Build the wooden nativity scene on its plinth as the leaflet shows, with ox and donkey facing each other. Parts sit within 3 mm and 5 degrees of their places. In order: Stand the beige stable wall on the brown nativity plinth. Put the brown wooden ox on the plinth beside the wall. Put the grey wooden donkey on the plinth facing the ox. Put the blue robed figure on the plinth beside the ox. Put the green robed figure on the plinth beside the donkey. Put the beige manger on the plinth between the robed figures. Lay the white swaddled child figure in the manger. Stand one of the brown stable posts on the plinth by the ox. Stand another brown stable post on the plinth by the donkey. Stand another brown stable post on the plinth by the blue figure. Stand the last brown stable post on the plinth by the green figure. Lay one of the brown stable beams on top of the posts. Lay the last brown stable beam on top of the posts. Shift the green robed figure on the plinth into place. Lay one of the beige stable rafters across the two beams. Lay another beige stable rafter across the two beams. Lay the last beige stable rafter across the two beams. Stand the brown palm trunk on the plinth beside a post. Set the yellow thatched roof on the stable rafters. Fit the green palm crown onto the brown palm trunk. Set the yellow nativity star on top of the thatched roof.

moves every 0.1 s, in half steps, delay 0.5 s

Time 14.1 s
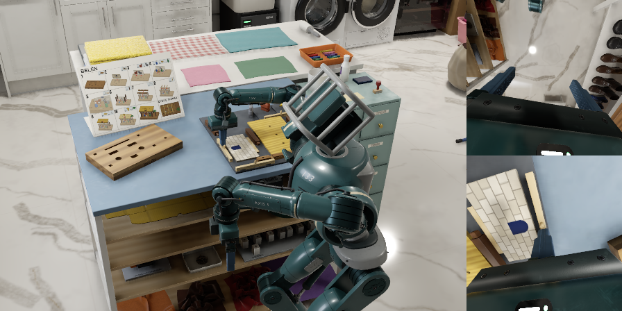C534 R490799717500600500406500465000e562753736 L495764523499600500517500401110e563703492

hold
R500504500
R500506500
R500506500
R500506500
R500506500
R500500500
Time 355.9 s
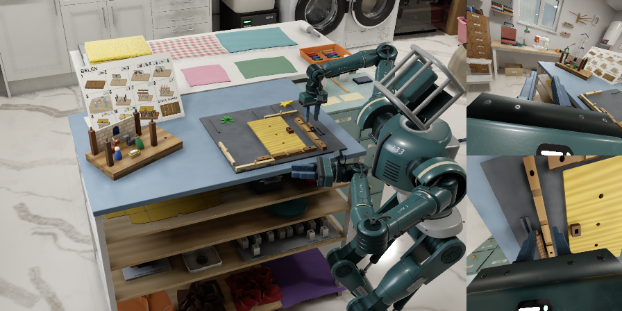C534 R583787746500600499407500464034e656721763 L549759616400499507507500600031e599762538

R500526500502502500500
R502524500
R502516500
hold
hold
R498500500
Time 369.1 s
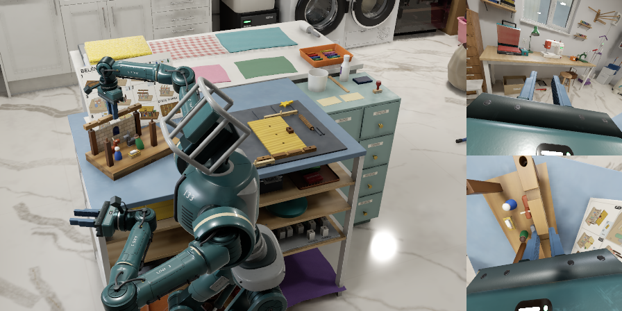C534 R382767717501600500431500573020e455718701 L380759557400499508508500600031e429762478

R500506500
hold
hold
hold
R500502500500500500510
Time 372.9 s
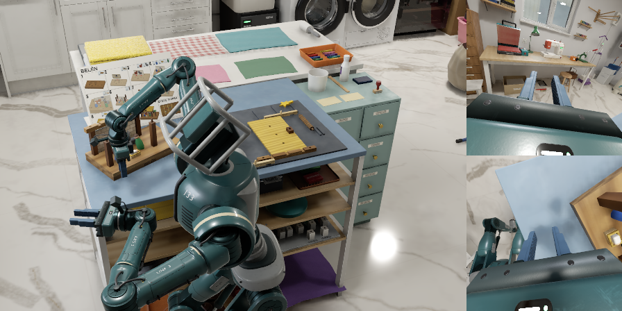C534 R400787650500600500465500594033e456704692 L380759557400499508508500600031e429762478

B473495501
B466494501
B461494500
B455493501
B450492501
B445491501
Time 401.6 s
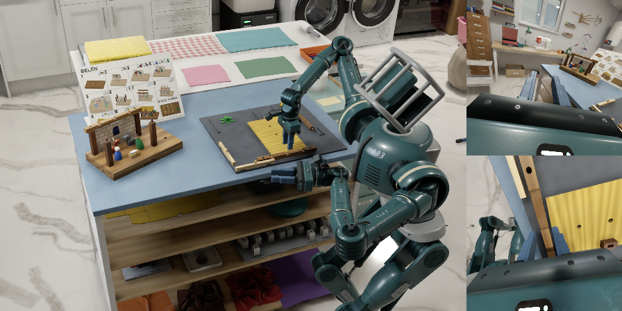C534 R555793705501600500466500594033e607708750 L531759609400499506506500600031e582762532

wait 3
R499508502
R499516502
R499522502499500502500
R500524502
R500518500
R500512500
R500506500
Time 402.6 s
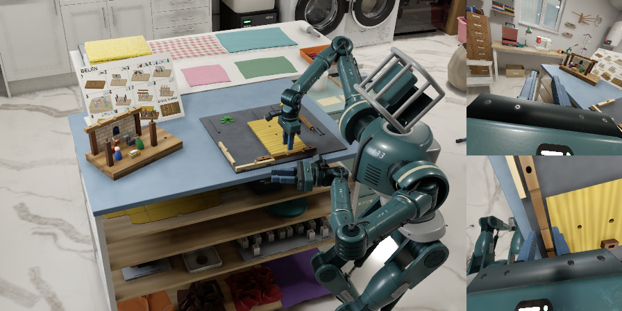C534 R555795705501600500466500594033e606708751 L531759610400499506506500600031e582762532

R500502500
hold
hold
R500502500
R500504500
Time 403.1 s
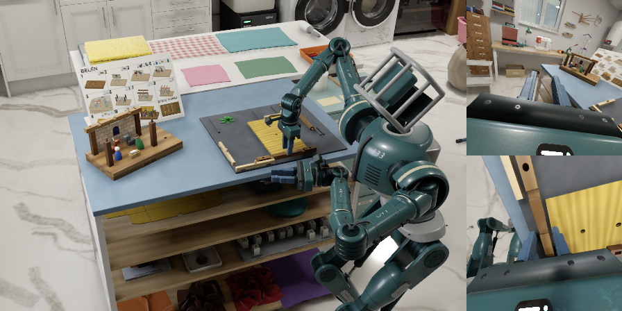C534 R555799705500600500466500594033e605709751 L531759610400499506506500600031e582762532

R500508500
R500510500
R500510500500500498500
R500510500
R500510500
R500510500
R500510500500498500500
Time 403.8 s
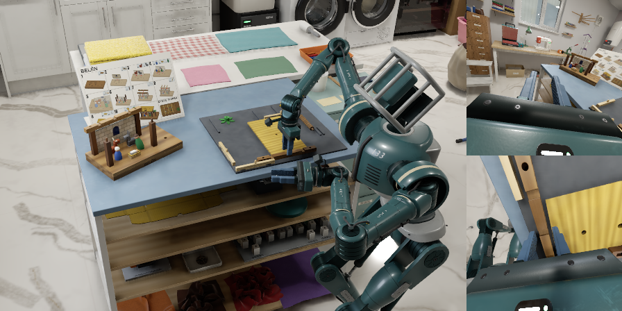C534 R555800705500600500466500594033e604710751 L531759610400499506506500600031e582762532

R500510500
R500500500500500500500
hold
hold
hold
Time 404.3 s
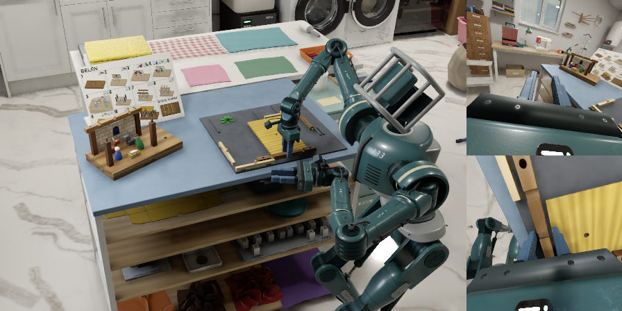C534 R555803705500600500466501594033e602711751 L531759610400499506506500600031e582762532

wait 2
R500494500
R500488500
R500478500
R500472500
R500468500
R500470498
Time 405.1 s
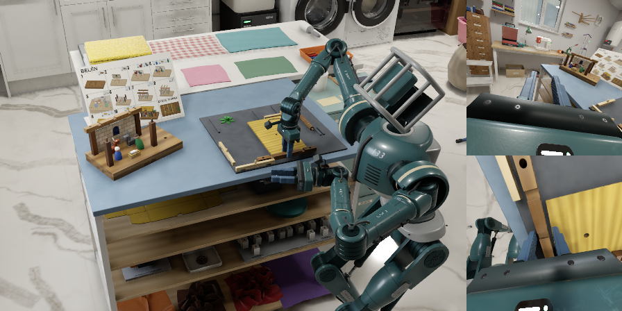C534 R555803705500600500465500594033e602711751 L531759610400499506506500600031e582762532

R500476498
R500484500
hold
hold
R500500500
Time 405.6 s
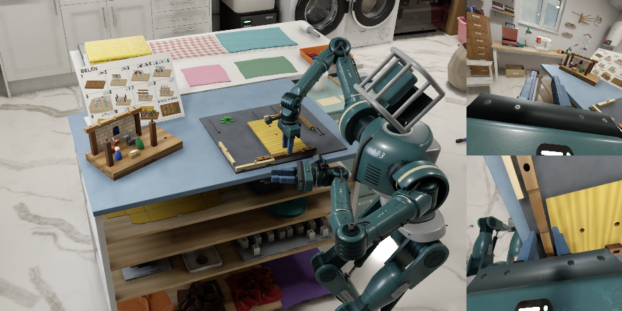C534 R555797705500600500465500594033e605709751 L531759610400499506506500600031e582762532

hold
hold
R504504501
R509510502
R513516503
R517520504
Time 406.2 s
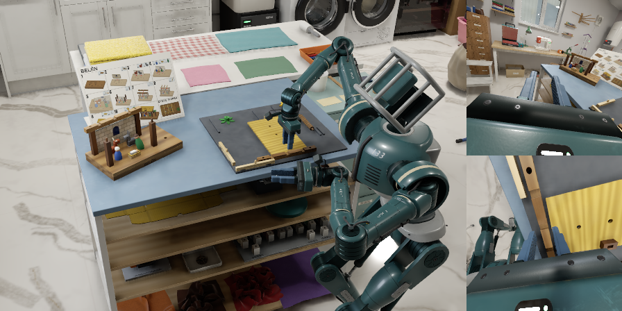C534 R555793705500600500465500594033e607708751 L531759610400499506506500600031e582762532

R515522503
R511522502
R507520503500500498500
R502516501
R500514500
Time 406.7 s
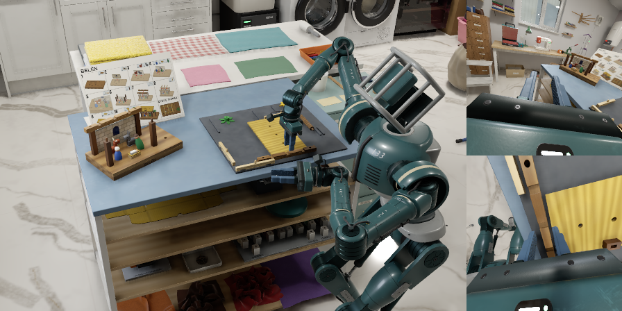C534 R557795706500600500465500594033e608709752 L531759610400499506506500600031e582762532

R500512500
R500508500
hold
hold
R500500500
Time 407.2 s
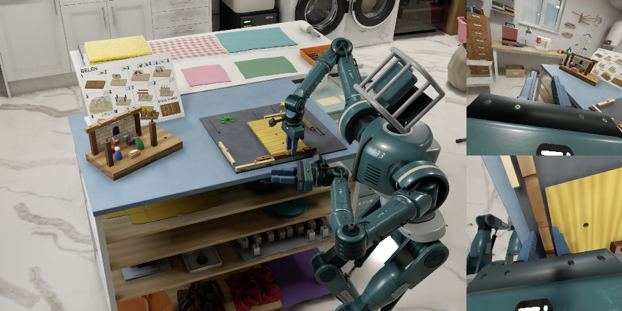C534 R560801706501600499465501594033e607710752 L531759610400499506506500600031e582762532

hold
hold
R500500500500500500468
hold
hold
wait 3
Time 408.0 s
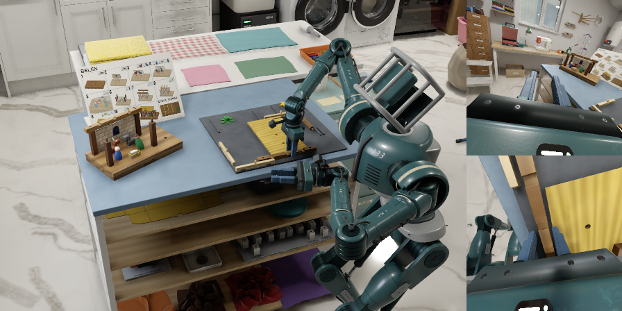C534 R560802706501600500465501594028e606711753 L531759610400499506506500600031e582762532

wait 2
R500492500
R500480500
R500464500
R499450502
R486444511500496500500
R472444521500492500500
R455446535500488500500
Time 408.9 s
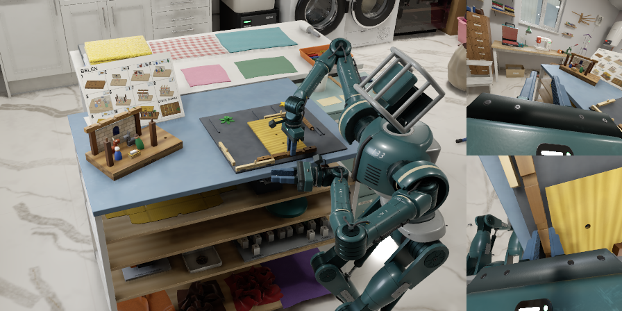C534 R560802706501600499465501594020e607711752 L531759610400499506506500600031e582762532

R439446547500486500500
R432448553502482500500
R429448556502480500500
R429446556500480500500
R429446556500482502500
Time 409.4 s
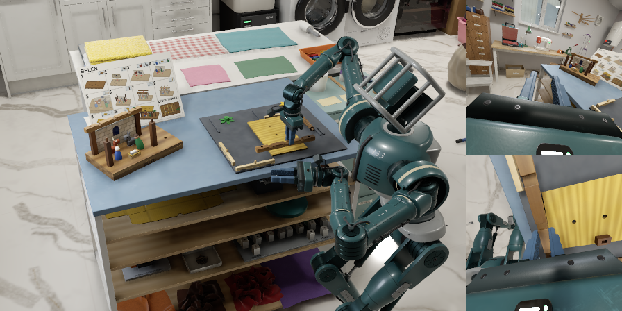C534 R555787710501600499461501592020e612710753 L531759610400499506506500600031e582762532

R429448556502482501500
R429448556502480501500
R430450553500480502500
R437454547500484502500
R451464536500488502500
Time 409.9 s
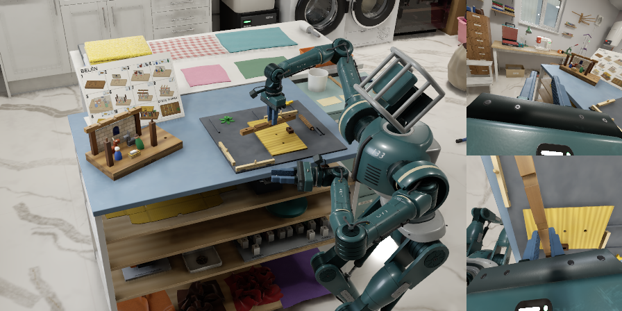C534 R536772724501600499446501584020e604711752 L531759610400499506506500600031e582762532

R469476524500492502500
R484488512
R495496503502498500500
hold
hold
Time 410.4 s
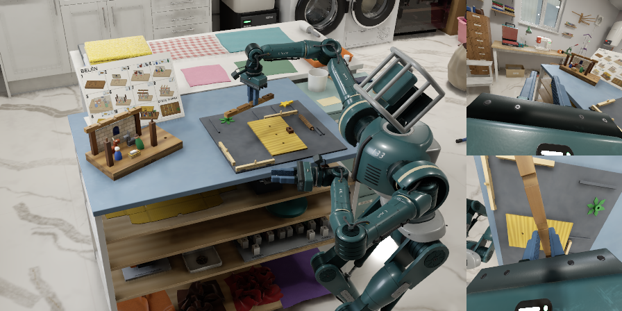C534 R519760738500600500433501575020e593709747 L531759610400499506506500600031e582762532

hold
B504501500
B512502500
B521503500
B530505499
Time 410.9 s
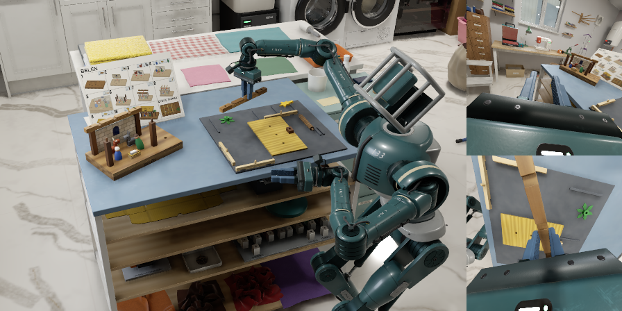C534 R515757741500600500430500572020e589708744 L531759610400499506506500600031e582762532

B537506499
B544507499
B550508499
B556509499
B560510499
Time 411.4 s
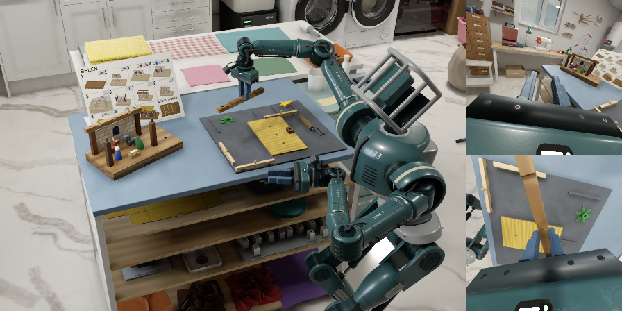C534 R509757738500600500430500572020e582708741 L525759607400499506506500600031e574762529

R500500500 B564510499
B567510498
B568511498
B568511499
B567511499
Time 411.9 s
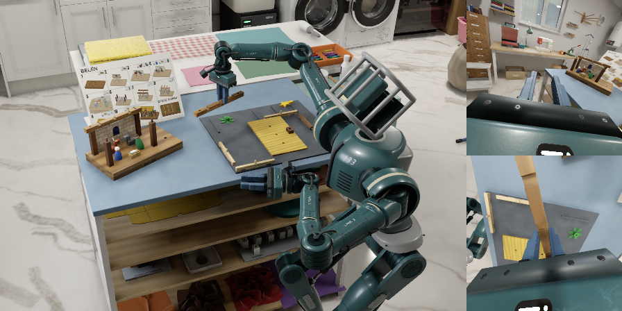C534 R487757730500600500431500572020e562708734 L503759599400499506506500600031e553762521

B565510499
B563510499
B559509499
B554509498
B548508499
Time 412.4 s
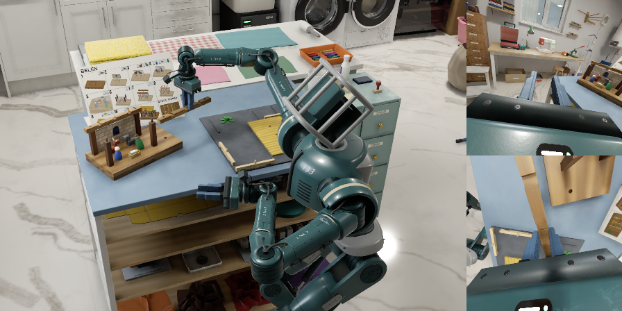C534 R453757718500600500431500572020e527708721 L468759587400499507507500600031e518762508

B541507499
B534505499
B526504499
B518503500
B509502500
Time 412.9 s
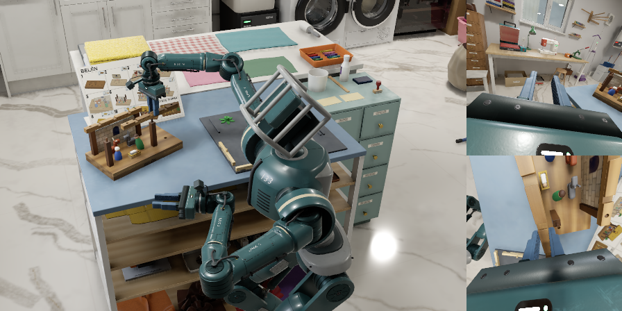C534 R421757707500600501431500573020e496708709 L436760575400500507507500600031e486762497

hold
hold
hold
hold
hold
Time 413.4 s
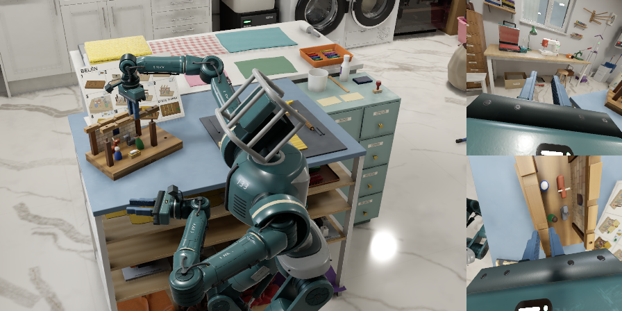C534 R405757701500600501431500573020e480708703 L419760569400500508508500600031e469762491

hold
R498504499
R497510497
R497516497
R497520497498500499500
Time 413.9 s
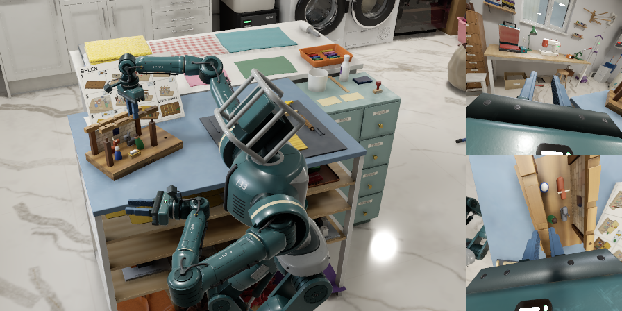C534 R405757701500600500431500573020e480708703 L419759569400499508508500600031e468762491

R498520499
R498516499
R500510500
R500506500
R500504500
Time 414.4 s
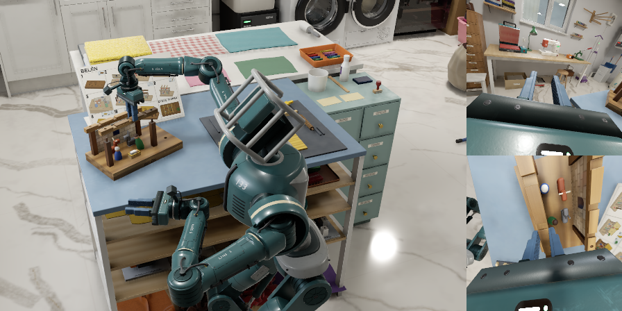C534 R404759700500600500432500573020e479709703 L419759569400499508508500600031e468762491

hold
hold
hold
hold
hold
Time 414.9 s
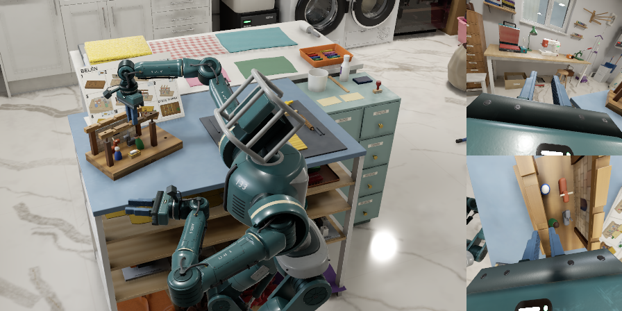C534 R404763700501600499431501573020e478710704 L419759569400499508508500600031e468762491

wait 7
R500502500500500502500
hold
R502504501
R502508500
R500510500
R500510500
R500510500
R500508500
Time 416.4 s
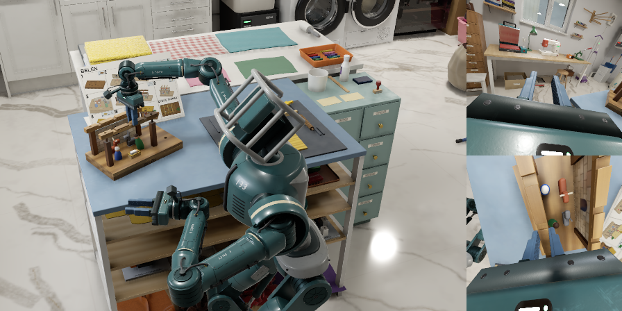C534 R404763700500600500431500573020e479711704 L419759569400499508508500600031e468762491

R500508500
R500510500
R500510500
R500508500
hold
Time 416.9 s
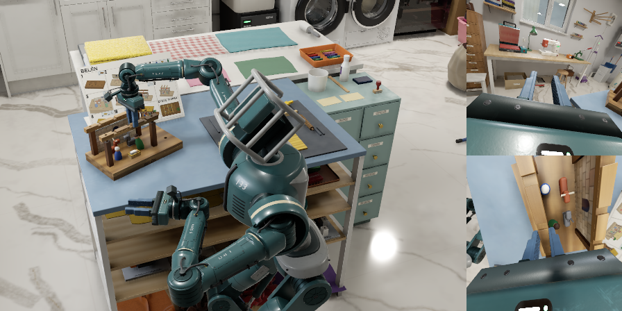C534 R404766700500600500431500573020e479711705 L419759569400499508508500600031e468762491

hold
R500502500500500500510
R500502500500500500509
hold
hold
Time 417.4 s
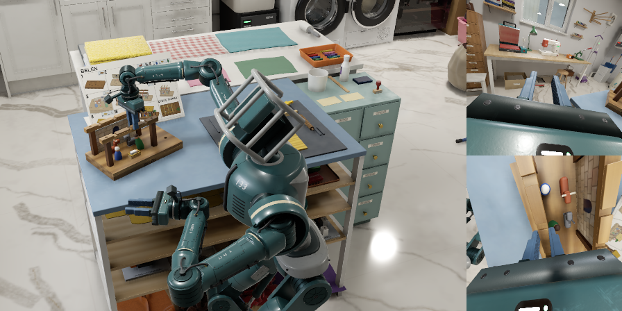C534 R404768700500600500432500573020e479712705 L419759569400499508508500600031e468762491

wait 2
R500492500
R500482500
R499470502500506500500
R499466504500514498500
R496474509501528494500
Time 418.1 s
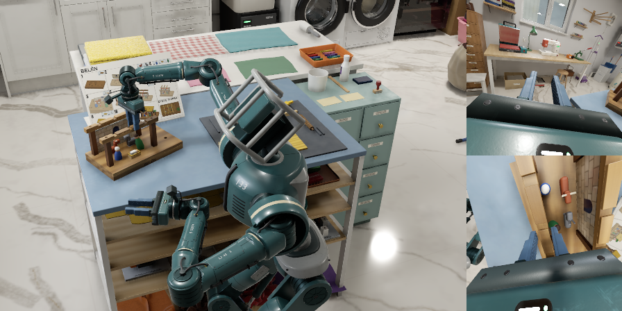C534 R404768700500600500432500573029e479712705 L419759569400499508508500600031e468762491

R493484514504544491500
R492494518504556489500
R490500521504564489500
R490504521506566488500
R490504521506566488500
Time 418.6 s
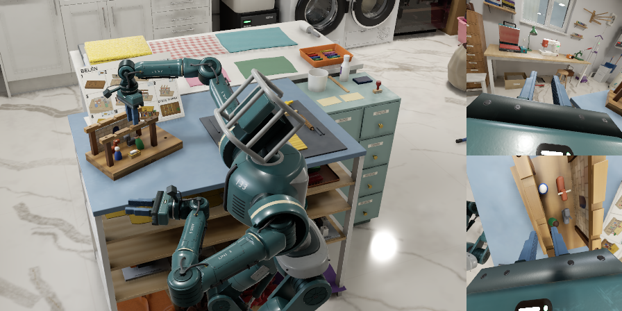C534 R404761701502600500440501580029e477709703 L419759569400499508508500600031e468762491

R490502521505568487500
R490502521505566487500
R490504517506564488500
R491502514504558489500
R494502512502544491500
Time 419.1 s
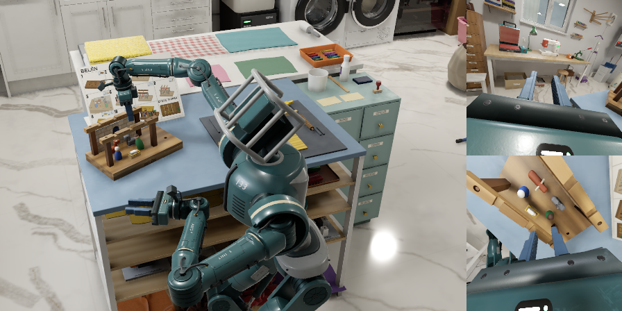C534 R401761707513599499496501600029e468709695 L419759569400499508508500600031e468762491

R496502509503528495500
R499500504501514498500
hold
hold
hold
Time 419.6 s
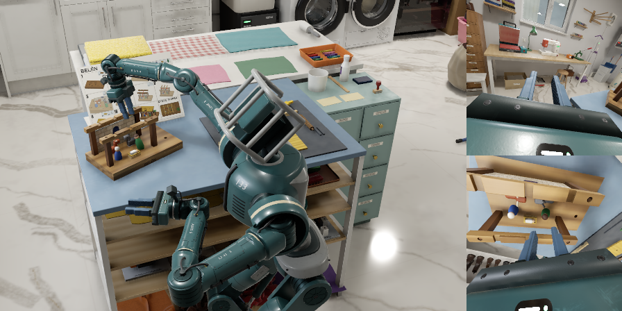C534 R399761711522597493549495587029e457715690 L419759569400500508508500600031e468762491

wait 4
R502508500
R504518499
R506532499
R510542498502500500500
R512548497
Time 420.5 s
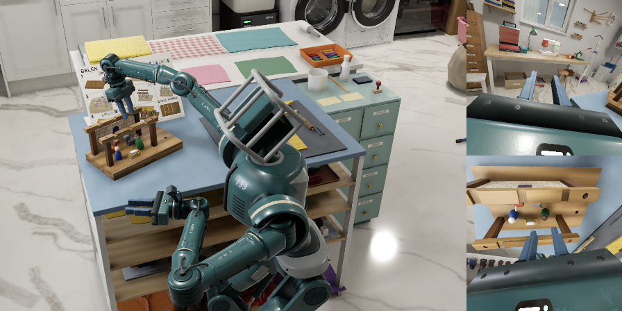C534 R398761712523597492554494584029e456716689 L419759569400499508508500600031e468762491

R512550497
R510548498
R508544498
R508536498
R505528497
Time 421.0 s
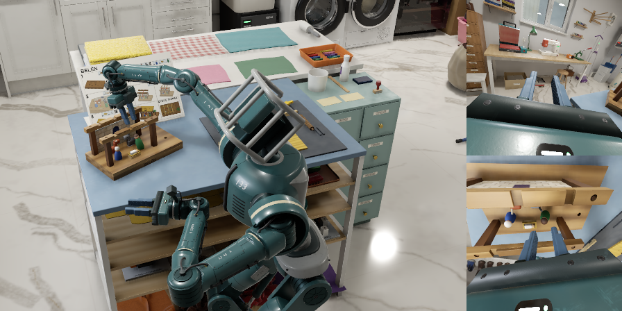C534 R401771711523597493554493584029e460715693 L419759569400499508508500600031e468762491

R506522499
R504520499
R504514499
R502510500
hold
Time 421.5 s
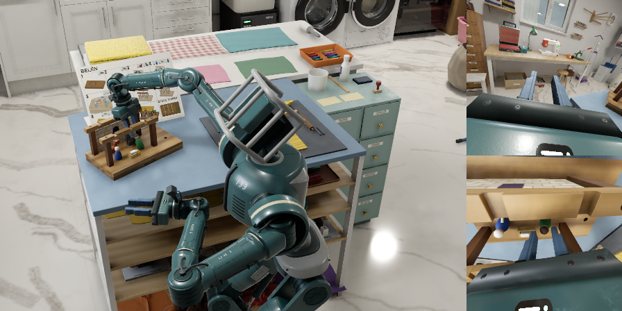C534 R403782710523597493554493584029e462716696 L419759569400499508508500600031e468762491

hold
hold
R500500500500500500497
R500500500500500500496
R500500500500500500497
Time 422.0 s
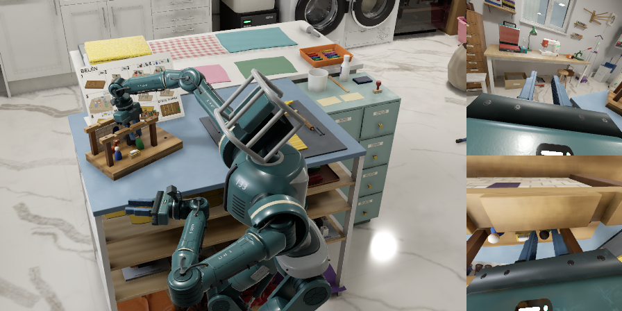C534 R404785710523597493555493584029e463716697 L419759569400499508508500600031e468762491

hold
R500500500500500500497
hold
R500500500500500500497
hold
hold
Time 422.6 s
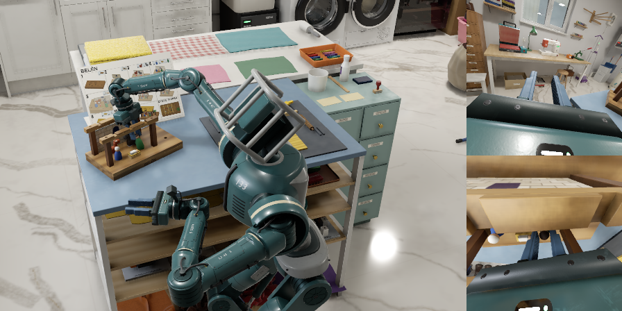C534 R404785710523597493555493584023e463717697 L419759569400499508508500600031e468762491

hold
R502500500
R504500499498500500500
R506500499495500503500
R508500498493500504500
R508500498495498503500
R506500501495498503500
R508500500493500504500
R508500500493500504500
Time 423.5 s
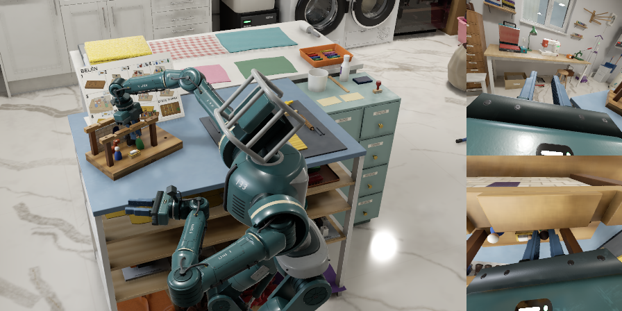C534 R404785710523597492555494584019e463716697 L419759569400499508508500600031e468762491

R508498500495500503500
R506500499497498503500
R504500499497498503500
R502500500498500500500
hold
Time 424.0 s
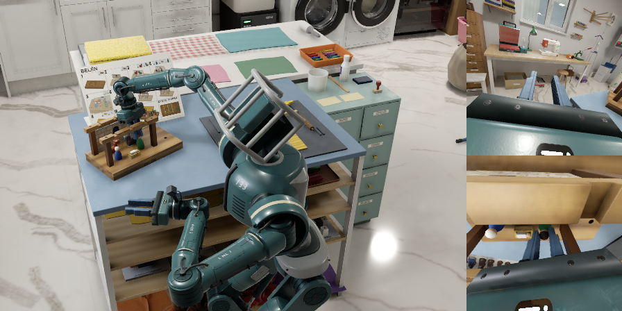C534 R406785710519597485554502584019e468717702 L419759569400499508508500600031e468762491

hold
hold
hold
R500500500
R500502500
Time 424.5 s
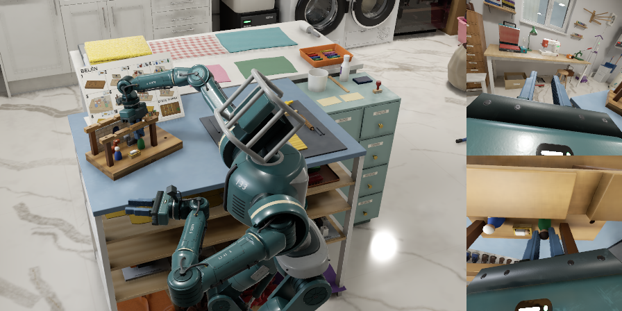C534 R407785710517597483553506584019e470717703 L419759569400499508508500600031e468762491

R500504500
R500504500
R500504500
hold
R500500500
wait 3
